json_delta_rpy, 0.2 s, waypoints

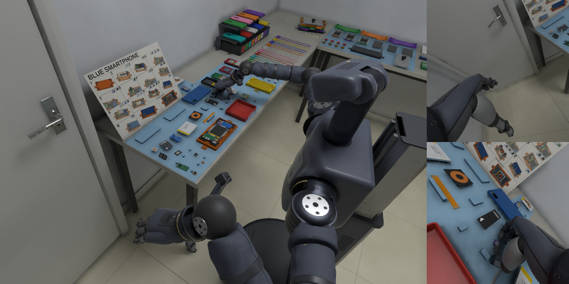R 550 -479 -1, 0 0 -100, 98 21 0, 9, tips 17 30 106, 18 64 108, 7 44 74, -10 40 66, -21 39 59. L 365 405 219, 0 0 -100, -100 0 0, 96, tips 15 12 123, 21 -106 124, 4 -106 125, -13 -107 122, -28 -104 102. Base. Camera 203 635 800, 23 -68 -69, -93 -37 7

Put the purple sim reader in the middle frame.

{"right": {"position": {"x": 0.0, "y": 0.0, "z": -0.6}, "grip": 0.08, "thumb": {"thumb_x": 0.5, "thumb_y": 2.4, "thumb_z": 0.0}, "index": {"index_x": 0.4, "index_y": -2.5, "index_z": 0.0}, "middle": {"middle_x": 0.0, "middle_y": 0.1, "middle_z": -0.6}, "ring": {"ring_x": -0.1, "ring_y": -0.3, "ring_z": -0.3}, "little": {"little_x": 0.2, "little_y": 0.0, "little_z": 0.0}}, "left": {"position": {"x": 0.1, "y": 0.3, "z": -0.1}}}
